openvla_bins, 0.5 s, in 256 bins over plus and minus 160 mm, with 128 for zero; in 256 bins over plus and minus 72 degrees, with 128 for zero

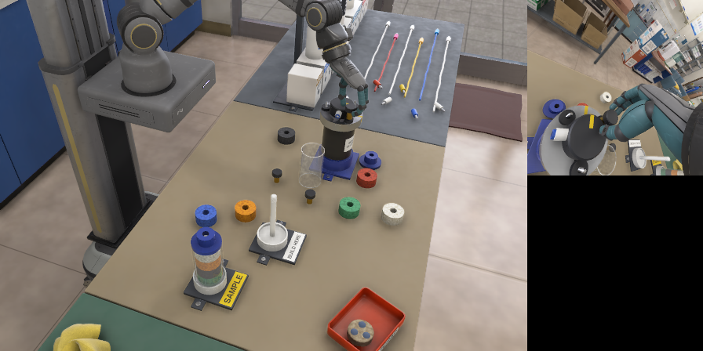R 202 -161 1141, -2 74 67, 61 54 -58, 32, tips 13 18 104, 18 62 106, 3 62 105. Base. Camera 830, 1 -75 -66

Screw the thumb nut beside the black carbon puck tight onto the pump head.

128 128 128 130 56 65 101 128 128 128 128 128 128 128 128 128 128 128 128
